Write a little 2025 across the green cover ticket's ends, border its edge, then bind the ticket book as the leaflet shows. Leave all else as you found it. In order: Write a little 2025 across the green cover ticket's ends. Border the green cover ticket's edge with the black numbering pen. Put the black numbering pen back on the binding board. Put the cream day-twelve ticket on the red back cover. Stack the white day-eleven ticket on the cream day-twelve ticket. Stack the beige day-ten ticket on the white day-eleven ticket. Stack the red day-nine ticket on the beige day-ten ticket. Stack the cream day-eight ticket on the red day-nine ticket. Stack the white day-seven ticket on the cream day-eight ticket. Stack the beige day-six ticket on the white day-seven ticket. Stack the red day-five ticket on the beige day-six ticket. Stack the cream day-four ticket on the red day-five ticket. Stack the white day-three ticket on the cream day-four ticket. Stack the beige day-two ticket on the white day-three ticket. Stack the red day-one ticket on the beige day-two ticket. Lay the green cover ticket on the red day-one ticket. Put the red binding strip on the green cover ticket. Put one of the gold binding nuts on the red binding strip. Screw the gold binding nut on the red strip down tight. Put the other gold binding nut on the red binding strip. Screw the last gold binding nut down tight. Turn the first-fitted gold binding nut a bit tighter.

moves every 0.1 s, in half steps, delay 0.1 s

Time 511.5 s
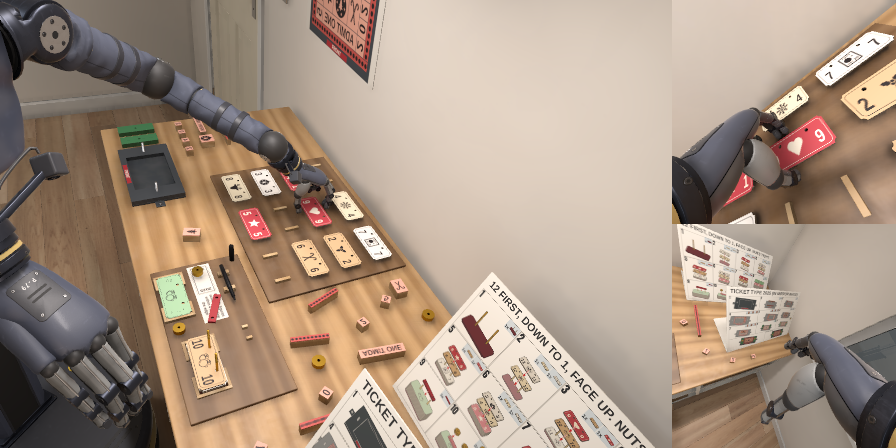C539 R451618330500600500592500461096t515488623i521606624m504606625r487607622l472604602e368608302 L506714528503600501409503458060t515491624i524416626m506416625r490460566l479461559e409639540

Lt501496500i500504500m500504500
Lt500488500i500512500m500512500
Lm500512500
Lt500489500i500507500m500507500
Lt500497499i500501499m500501499
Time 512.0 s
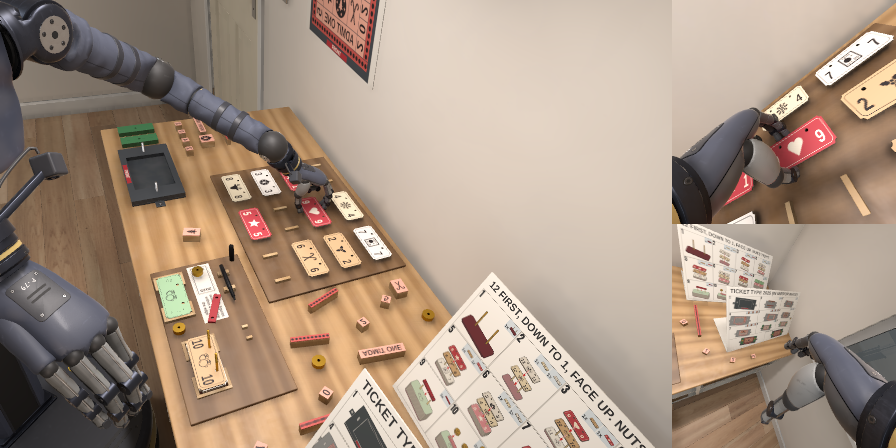C539 R451618330500600500592500461096t515488623i521606624m504606625r487607622l472604602e368608302 L506714528503600501409503458048t515487625i524424626m506424626r490460566l479461559e409639540

Lt501493499i499502499m500502498r500500498l500500499
Lt501488498i499505499m500505498r500500497l501500497
hold
Lt501487499i500506500m500506499r500500497
Li500507499r500500497l501499498
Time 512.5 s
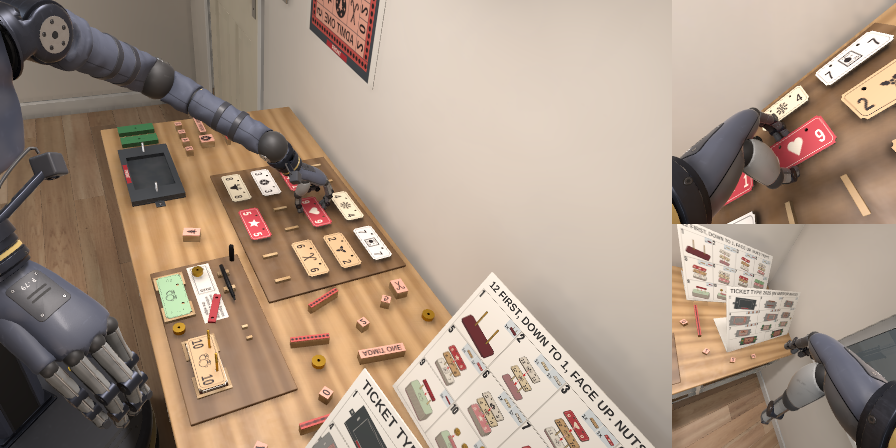C539 R451618330500600500592500461096t515488623i521606624m504606625r487607622l472604602e368608302 L505714528503600501409503458048t515486624i523423625m507423625r490460563l479461557e409639540

Ll501499498
Lr500500497l500500498
Lr500500497l500500498
L500498500
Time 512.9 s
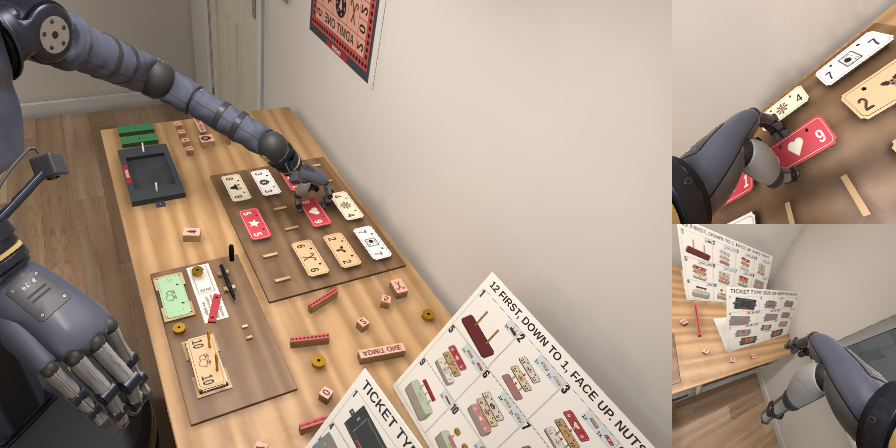C539 R451618330500600500592500461096t515488623i521606624m504606625r487607622l472604602e368608302 L506714528503600501409503458047t515486624i524424625m507424625r491460559l479461554e409639540

L500480500r499499498l500499498
L500458500
L500430500
L499412496r500499499l500499499e502444535
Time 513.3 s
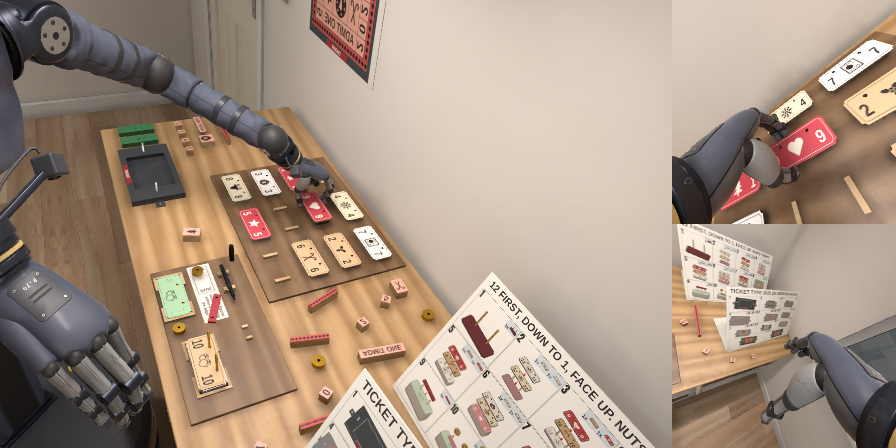C539 R451618330500600500592500461096t515488623i521606624m504606625r487607622l472604602e368608302 L505705528503600501409503458047t515486624i524424625m507424625r490459558l479460552e408634544

L492408477e503442533
L481420454
L472450427r500499499l500499499
L464478411
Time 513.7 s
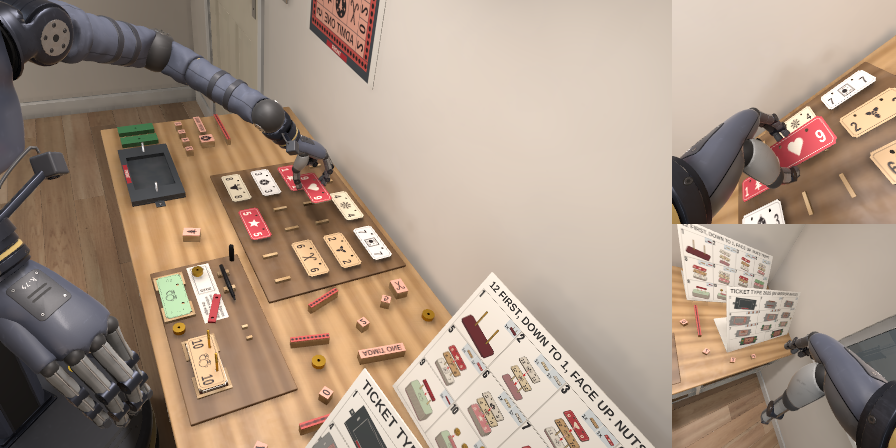C539 R451618330500600500592500461096t515488623i521606624m504606625r487607622l472604602e368608302 L502689519503600502409504458047t515486624i524424625m507424625r490459557l478458551e409626548

L461494403
L462500401
L462500401
L461500403
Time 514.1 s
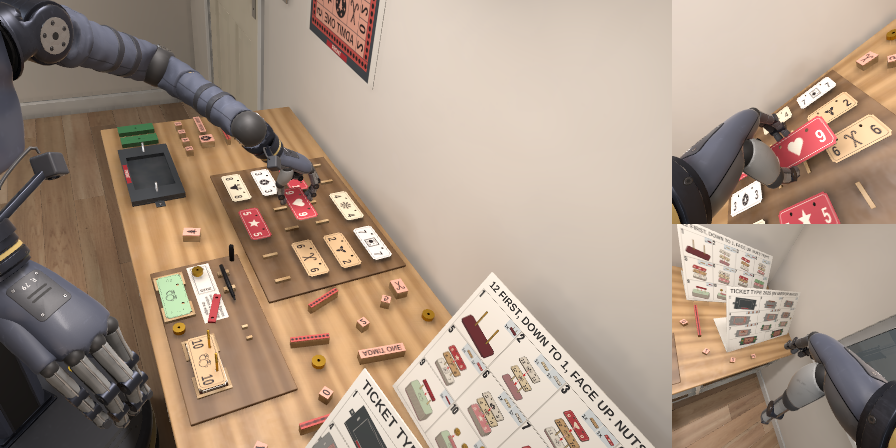C539 R451618330500600500592500461096t515488623i521606624m504606625r487607622l472604602e368608302 L493688497503600501410503458047t515486624i524424625m507424625r490458556l478458551e410636542

L461500403e514546455
L461500402e518546449
L461500402
L461502402
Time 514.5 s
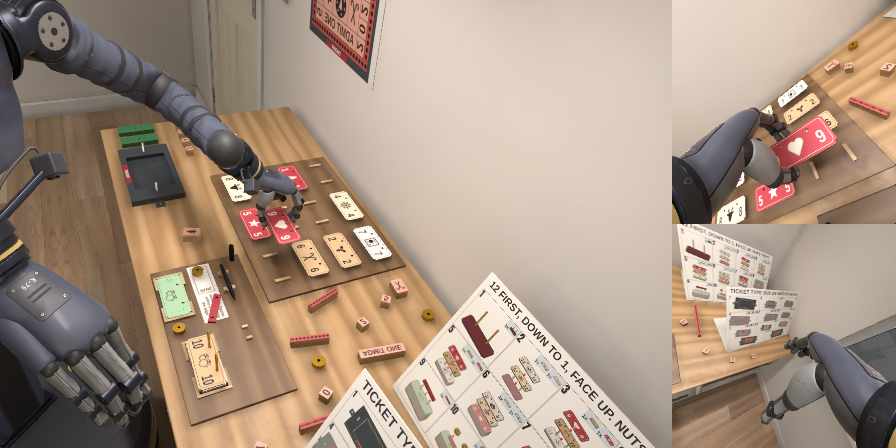C539 R451618330500600500592500461096t515488623i521606624m504606625r487607622l472604602e368608302 L485688476503600501410503458047t515486624i524424625m507424625r490458556l478458551e413646531

L463500403
L461500402
L461500402e515536424
L461500403
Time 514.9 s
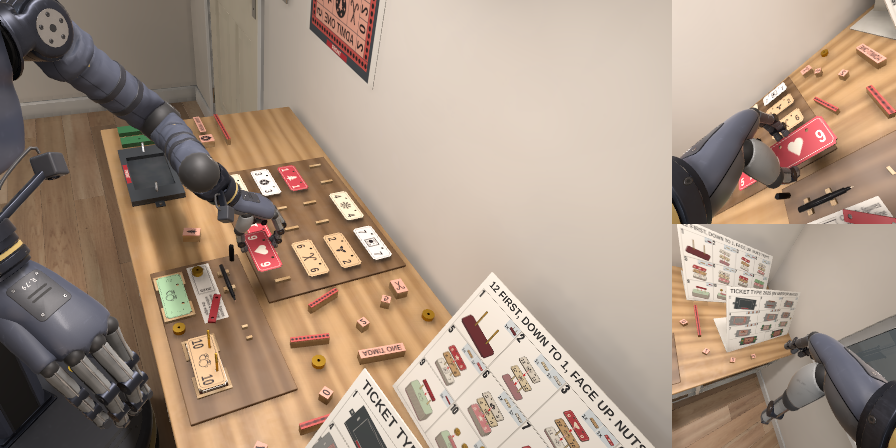C539 R451618330500600500592500461096t515488623i521606624m504606625r487607622l472604602e368608302 L477688454503600501409503458047t515486624i524424625m507424625r490458556l478458551e416656514

L461500403
L461502402
L463500403
L461500403e506514415
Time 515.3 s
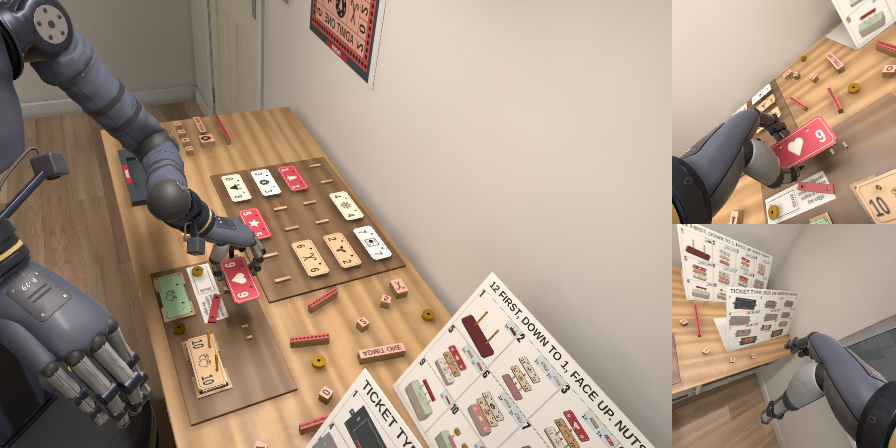C539 R451618330500600500592500461096t515488623i521606624m504606625r487607622l472604602e368608302 L468688433503600501409503458047t515486624i524424625m507424625r490458556l478458551e418662495

L461500403e505510413
L463502407e497508414
L465512415e490506425
L472524427e487504439
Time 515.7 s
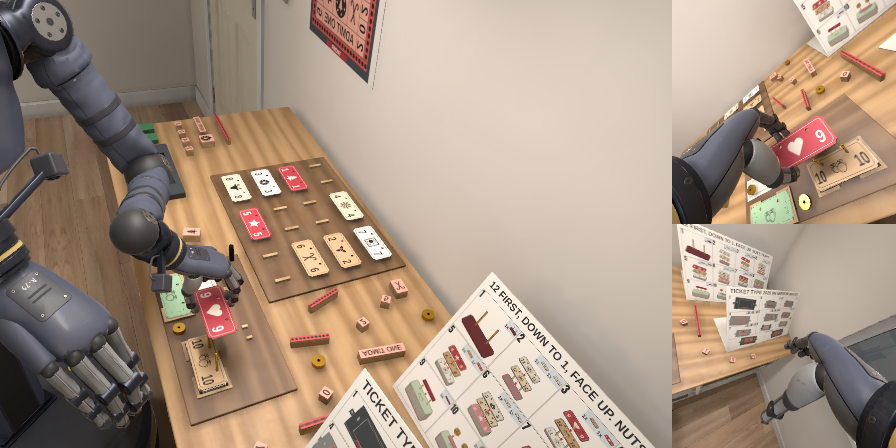C539 R451618330500600500592500461096t515488623i521606624m504606625r487607622l472604602e368608302 L460689412503600502409503458047t515486624i524424625m507424625r490458556l478458551e418664477

L483536457e486506467
L493542487
L500528500
L501508502
